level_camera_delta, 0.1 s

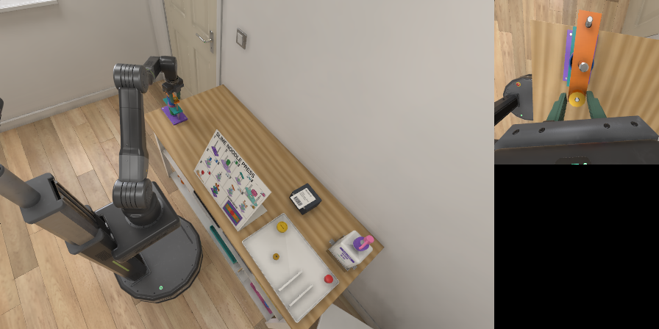R -307 980 1083, 0 100 0, 64 0 77, 37. Base. Camera 1928, 9 83 55, 99 -11 0

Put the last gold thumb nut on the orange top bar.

R501490500500499500500 B500500500
